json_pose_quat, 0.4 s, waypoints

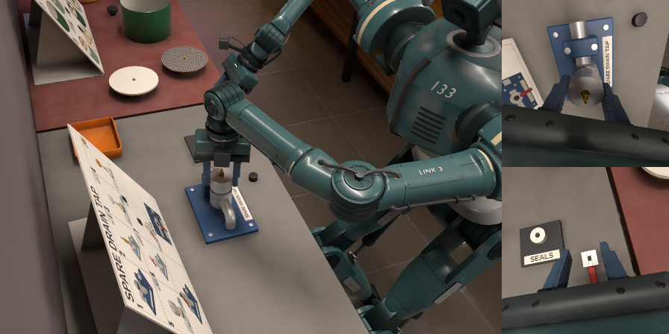R 415 -390 847, 65 1 -76, 2 -100 0, 44. L 502 -75 880, 0 0 -100, -94 34 0, 47. Base. Camera 776 727 1715, -28 -67 -68, -94 34 6
{"right": {"position": [0.415, -0.390, 0.847], "rotation": [0.005, -0.939, -0.007, -0.344], "gripper": 0.044}, "left": {"position": [0.502, -0.075, 0.880], "rotation": [0.002, 0.575, -0.818, 0.002], "gripper": 0.047}, "base": [0.000, 0.000, 0.000]}

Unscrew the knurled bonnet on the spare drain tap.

{"right": {"position": [0.415, -0.390, 0.846], "rotation": [0.006, -0.939, -0.007, -0.344]}, "left": {"position": [0.502, -0.075, 0.882], "rotation": [0.002, 0.880, -0.476, -0.004], "gripper": 0.038}}
